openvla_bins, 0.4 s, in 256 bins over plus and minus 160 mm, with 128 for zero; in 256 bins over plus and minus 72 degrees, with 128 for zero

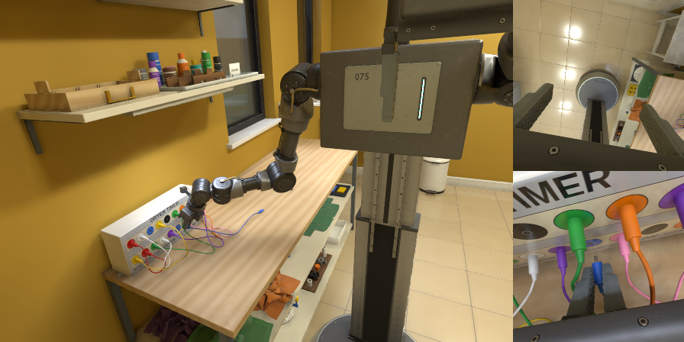R -290 225 1215, -40 72 56, 48 -36 80, 11. L 205 -62 308, 8 92 37, -85 -13 51, 110. Base. Camera 717, -8 -92 -38

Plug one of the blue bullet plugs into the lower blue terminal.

120 137 130 128 128 128 0 128 128 128 128 128 128 255 128 128 128
